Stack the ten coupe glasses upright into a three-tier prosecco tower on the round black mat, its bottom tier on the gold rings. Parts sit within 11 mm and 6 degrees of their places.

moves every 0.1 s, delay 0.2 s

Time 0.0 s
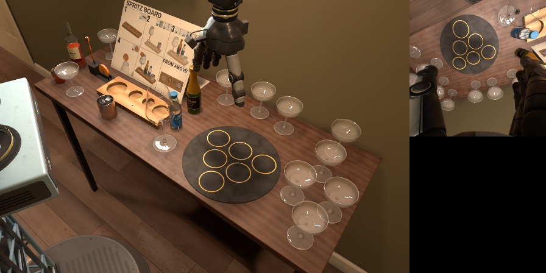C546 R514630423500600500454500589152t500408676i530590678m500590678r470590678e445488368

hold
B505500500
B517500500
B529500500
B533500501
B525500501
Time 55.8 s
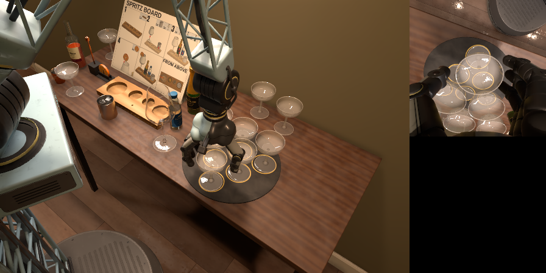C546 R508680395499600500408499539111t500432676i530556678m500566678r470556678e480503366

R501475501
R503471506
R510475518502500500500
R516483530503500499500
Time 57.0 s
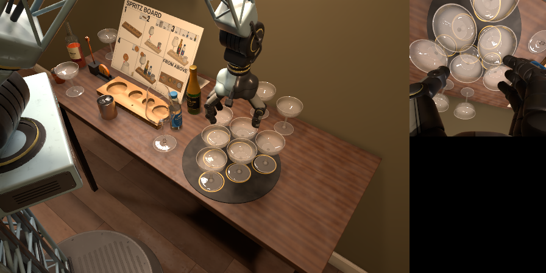C546 R528665430501600507406499534111t500432676i530556678m500566678r470556678e484507370

R527503549503496498500
R528507549504496498500
R528510548504495499500
R527509547504495499500
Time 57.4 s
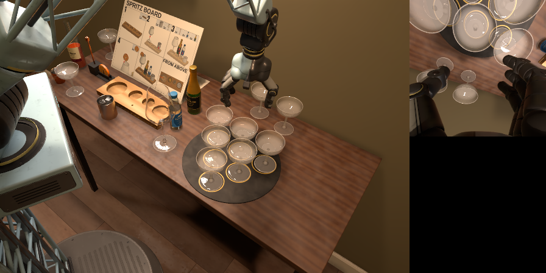C546 R540666450502599510404500528111t500432676i530556678m500566678r470556678e493517378

R526509545503496498500
R524509542503496498500
R518507531
R511505519502498499500
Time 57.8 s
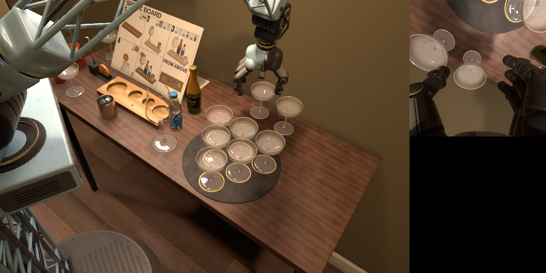C546 R550669468502599514402499522111t500432676i530556678m500566678r470556678e499527384

R505501509
hold
hold
hold
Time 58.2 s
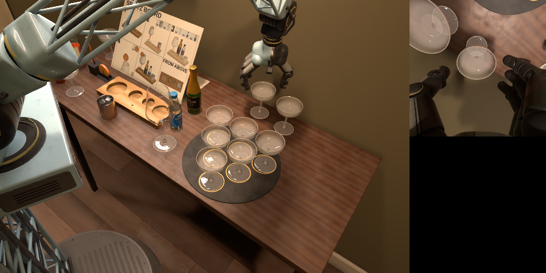C546 R556671477502599516402499519111t500432676i530556678m500566678r470556678e503535389

hold
R502502498
R504504497
R504508497
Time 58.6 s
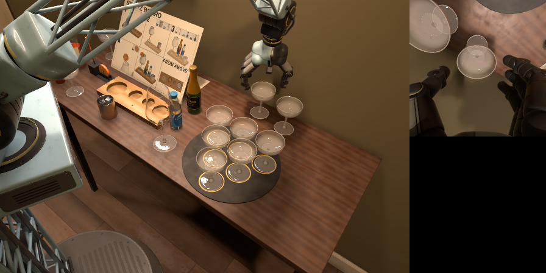C546 R556671477503599517402500519111t500432676i530556678m500566678r470556678e503534389

R502511498
R500515499
R500517500
R500515500
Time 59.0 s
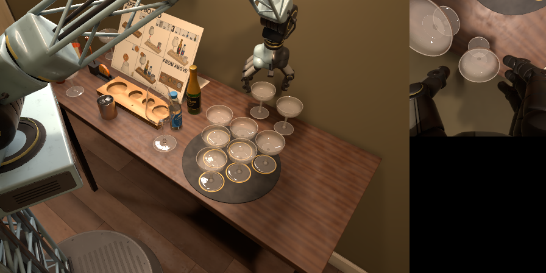C546 R557674476503599517402500519111t500432676i530556678m500566678r470556678e504536389

R500509500
hold
R499501500
hold
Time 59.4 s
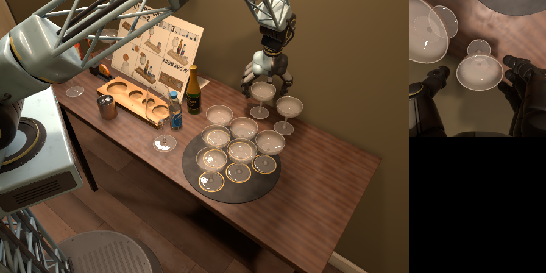C546 R557680476503599517402500519111t500432676i530556678m500566678r470556678e505540390

hold
Rt500509501i500494500m500494501r500494500
hold
Rt500509501i500494500m500494501
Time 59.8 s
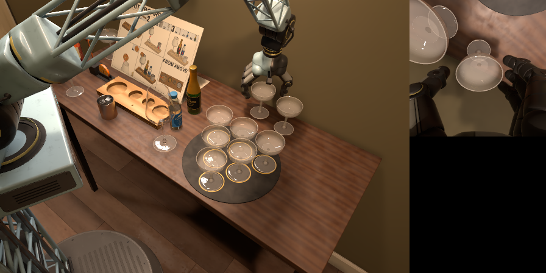C546 R557680476503599517402500519108t500433676i530555678m500565678r470555678e505540390

Rt500508500i500495500m500494500r500496500
Rt500508500i500495500m500494500r500496500
Rt500508500i500496500m500494500r500496500
Rt500509500i500496500m500494500r500496500
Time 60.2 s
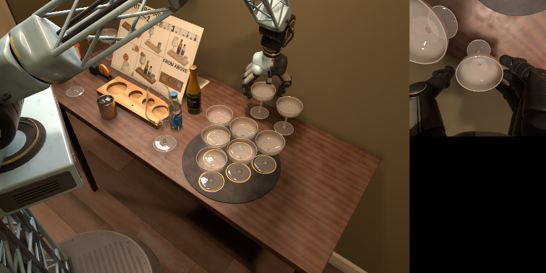C546 R557680476503599517402500519092t500443677i530549678m500558679r470550678e505540390

Rt500509500i500496501m500494500r500496501
Rt500509500m500494500
Rt500509499i500496500r500496500
Ri500495500r500495500
hold
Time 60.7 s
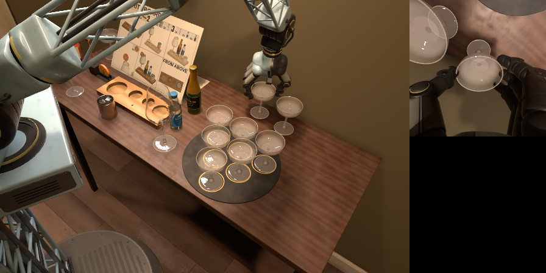C546 R557680476503599517402500519081t500450677i530545679m500554679r470545679e505540390

R500499500m500494500r500496500
R500493500
R500486499
R497474494
R494464487500501500500
R491457479
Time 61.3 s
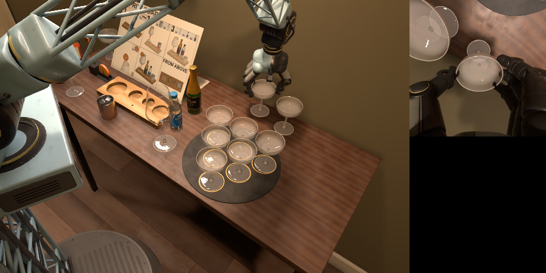C546 R557675476503599517402500519081t500450677i530545679m500554679r470545679e504536388

R489455472500502500500
R488458467
R487462463499502501500
R487468458
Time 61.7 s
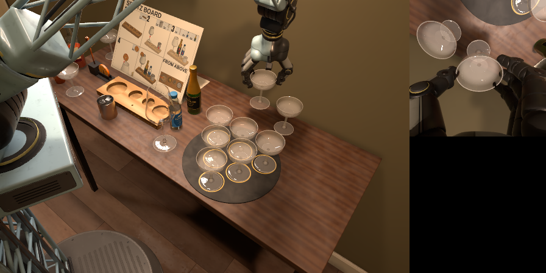C546 R553659467504598517402501521081t500450677i530545679m500554679r470545679e498525381

R488473454500501501500
R488478450500502501500
R488482449
R488490449499502501500
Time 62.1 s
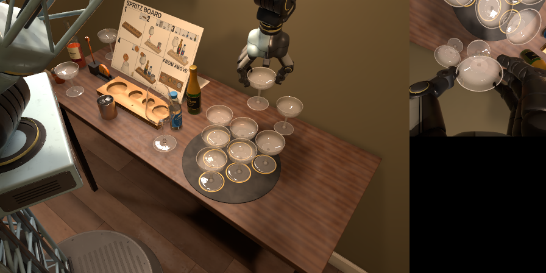C546 R547646446505598517403501524081t500450677i530545679m500554679r470545679e485508364

R488498448
R488504449500501501500
R489506454
R492505467
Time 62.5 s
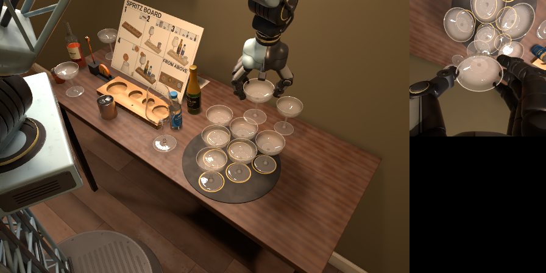C546 R541644425505599516403500526081t500450677i530545679m500554679r470545679e477501351

R495504480
R498502491
hold
hold
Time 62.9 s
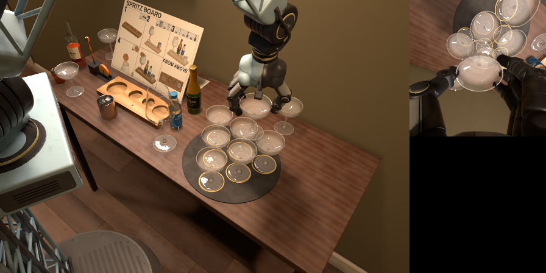C546 R539646415504599517403500526081t500450677i530545679m500554679r470545679e474499346

hold
R501505498
R502510497
R502511497
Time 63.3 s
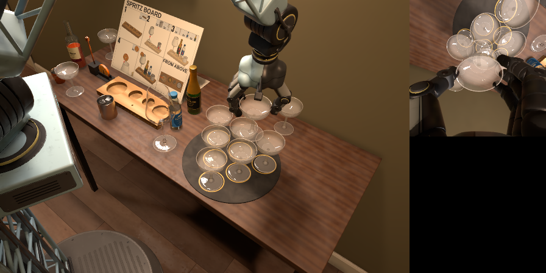C546 R539646415504599516403500526081t500450677i530545679m500554679r470545679e474499346

R501509498
R500506499
R500503499
R500501500
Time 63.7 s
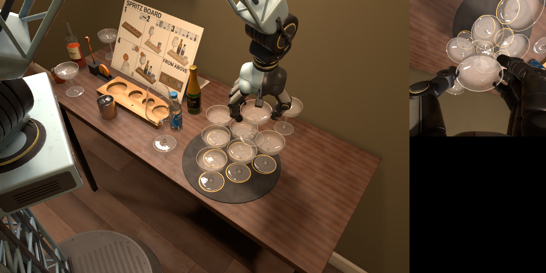C546 R539651414504599516403500526081t500450677i530545679m500554679r470545679e477502346

hold
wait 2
Rt500492500i500506500m500506500r500506500
hold
Rt500492500i500506500m500506500r500506500
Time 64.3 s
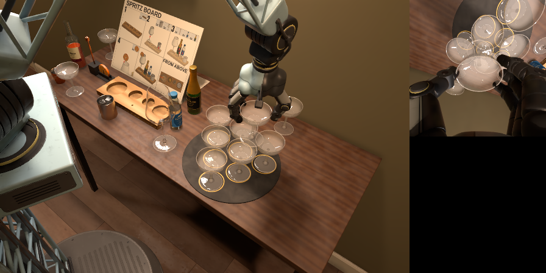C546 R539651414504599516403500526081t500450677i530544679m500554679r470545679e477502346

Rt500492499i500506500m500506499r500506500
Rt500492500m500506500
Rt500492499i500503499m500506499r500504499
Ri500502499r500503499
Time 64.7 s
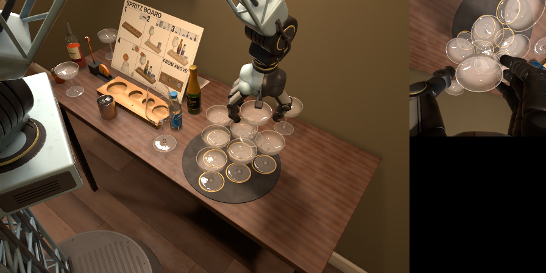C546 R539651414504599516403500526098t500441676i530552680m500562679r470553679e478502346

Rt500495500i500503499
hold
hold
hold
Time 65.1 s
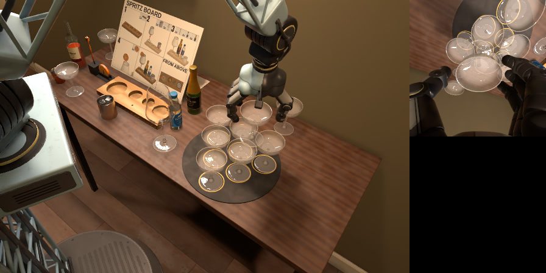C546 R539651414504599516403500526110t500434676i530555679m500567678r470556678e478502346

hold
R500494500
R501487500
R501480502t500501500
R503478506
R510480519498500500500
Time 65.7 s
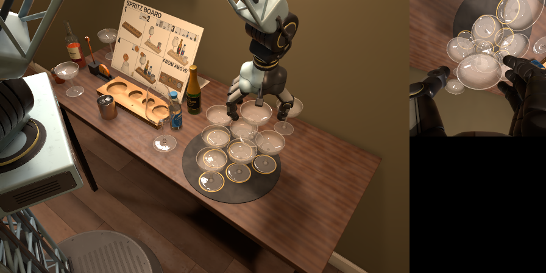C546 R540647414504599516403500526111t500432676i530556678m500567678r470556678e475500345

R518484531497500501500
R525494541496500501500
R528505542496500501500
R529516540496500501500
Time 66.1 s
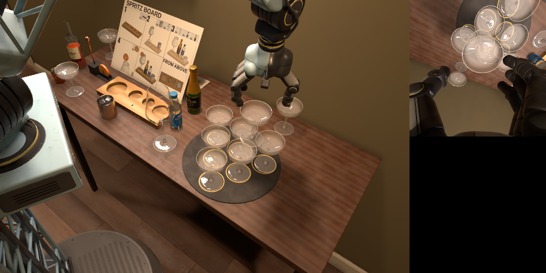C546 R544640421504599514403500526111t500433676i530556678m500567678r470556678e476500349

R529524537496500501500
R529531533496500500500
R528535529496500500500
R528538527497500500500
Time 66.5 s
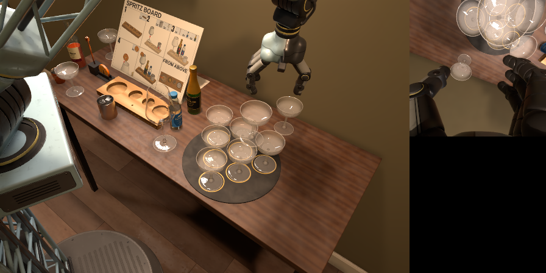C546 R557647439501600508403499526111t500433676i530556678m500567678r470556678e492515366

R528538526497500499500
R526536523496500499500
R523532521497500499500
R517524515498500499500
